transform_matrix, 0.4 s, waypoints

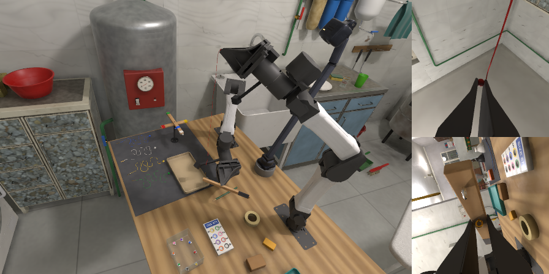R 306 83 117, 26 96 -14, -8 -13 -99, 17. L 343 27 636, 51 -70 50, 78 63 9, 8. Camera 665 566 854, -37 -68 -64, -91 41 8
right matrix: 0.964 -0.077 0.256 0.306 -0.264 -0.129 0.956 0.083 -0.040 -0.989 -0.145 0.117; gripper: 0.017
left matrix: 0.371 0.775 0.511 0.343 -0.341 0.626 -0.701 0.027 -0.863 0.086 0.497 0.636; gripper: 0.008

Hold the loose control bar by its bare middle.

right matrix: 0.964 -0.074 0.256 0.306 -0.263 -0.129 0.956 0.083 -0.038 -0.989 -0.144 0.117; gripper: 0.007
left matrix: 0.371 0.775 0.511 0.343 -0.341 0.626 -0.702 0.027 -0.864 0.086 0.496 0.636; gripper: 0.005
